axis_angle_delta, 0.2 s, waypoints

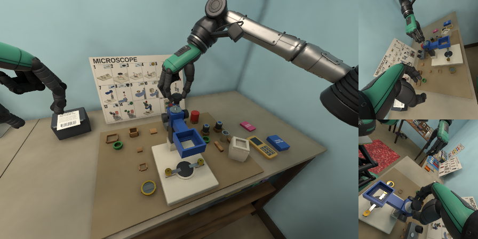R 537 -115 253, 0 -1 -100, -14 99 -1, 26, tips 15 27 124, 24 68 125, 7 68 125, -10 42 56, -22 42 51. L 430 163 297, 0 1 -100, -66 75 0, 39, tips 15 -20 124, 24 -73 126, 6 -74 126, -10 -40 66, -22 -39 59. Base. Head -14 26. Camera 181 -22 442, 77 -22 -60, -24 -97 5

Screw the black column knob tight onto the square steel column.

right position: -0.2 0.2 -0.5; rotation: 0.67 0.74 0.06 0.3; gripper: 1.1; thumb: 0.2 1.9 -0.6; index: -0.1 -1.0 -0.3; middle: 0.0 -0.9 -0.3; ring: 0.0 0.0 0.0; little: 0.1 -0.1 0.1
left position: 0.1 0.0 -0.1; rotation: -0.23 -0.13 -0.96 0.9; thumb: 0.0 0.1 0.0; index: 0.0 0.0 0.0; middle: 0.1 -0.1 0.0; ring: 0.0 0.0 0.0; little: 0.0 0.0 0.0
base: 0.0 0.0 0.0
head: 0.1 0.0
